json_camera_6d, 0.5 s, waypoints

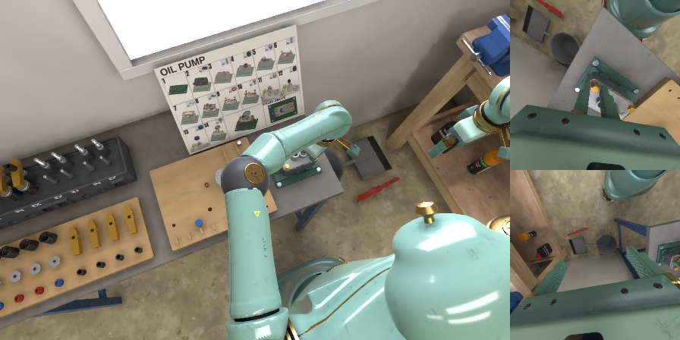R 505 -64 788, 0 35 94, -93 36 -13, 110. L 183 -47 935, 0 35 94, -73 64 -24, 19. Base. Camera 953, 0 -35 -94
{"right": {"position": [0.505, -0.064, 0.788], "rotation": [0.379, 0.866, -0.326, -0.925, 0.356, -0.130], "gripper": 0.110}, "left": {"position": [0.183, -0.047, 0.935], "rotation": [0.682, 0.687, -0.252, -0.731, 0.639, -0.237], "gripper": 0.019}, "base": [0.000, 0.000, 0.000]}

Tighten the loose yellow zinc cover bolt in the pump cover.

{"right": {"position": [0.505, -0.064, 0.788], "rotation": [0.379, 0.866, -0.326, -0.925, 0.357, -0.130], "gripper": 0.110}, "left": {"position": [0.183, -0.048, 0.935], "rotation": [0.729, 0.643, -0.236, -0.685, 0.682, -0.256], "gripper": 0.007}, "base": [0.000, 0.000, 0.000]}
